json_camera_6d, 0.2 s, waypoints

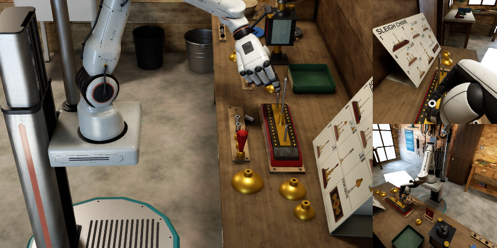R 308 -137 1765, 55 69 46, -5 58 -81, 3, tips 22 48 176, 23 81 178, 9 64 89, -14 61 80, -31 59 72. Base. Camera 1040, -1 -82 -57
{"arm": {"position": [0.308, -0.137, 1.765], "rotation": [0.833, -0.426, -0.354, -0.048, 0.582, -0.812], "gripper": 0.003, "thumb": [0.022, 0.048, 0.176], "index": [0.023, 0.081, 0.178], "middle": [0.009, 0.064, 0.089], "ring": [-0.014, 0.061, 0.080], "little": [-0.031, 0.059, 0.072]}, "base": [0.000, 0.000, 0.000]}

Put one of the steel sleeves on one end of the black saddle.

{"arm": {"position": [0.315, -0.136, 1.765], "rotation": [0.834, -0.426, -0.350, -0.048, 0.576, -0.816], "gripper": 0.000, "thumb": [0.023, 0.062, 0.172], "index": [0.025, 0.069, 0.174], "middle": [0.009, 0.064, 0.089], "ring": [-0.014, 0.062, 0.079], "little": [-0.030, 0.059, 0.073]}, "base": [0.000, 0.000, 0.000]}
